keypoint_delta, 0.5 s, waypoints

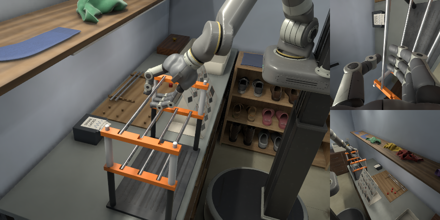R -13 460 801, -60 78 19, 74 63 -23, 16, tips 0 -22 175, 30 19 177, 0 18 178, -30 18 177. Base. Camera 820, 3 54 84, 100 -5 0

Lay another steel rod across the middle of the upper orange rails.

R531457545500501500509505497t500498501i500503501m500503501r500503500 B500500500
